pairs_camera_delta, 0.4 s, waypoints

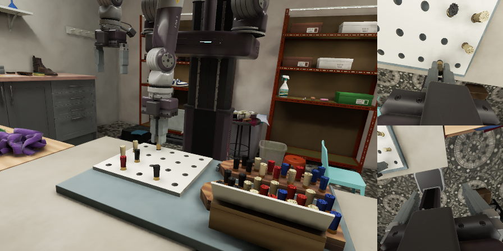R -263 -192 755, -6 97 26, -91 -16 39, 94. L -88 39 654, -6 97 25, -91 -16 38, 13. Base. Camera 270, 6 -97 -25

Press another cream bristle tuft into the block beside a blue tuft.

R: position x=+0 y=+0 z=+0 rotation rx=-0.1 ry=+0.0 rz=+0.1 | L: position x=+39 y=-44 z=-27 rotation rx=-0.1 ry=-0.1 rz=-0.1 grip=-13 | base forward=+0 left=+0 turn_left=+0.0
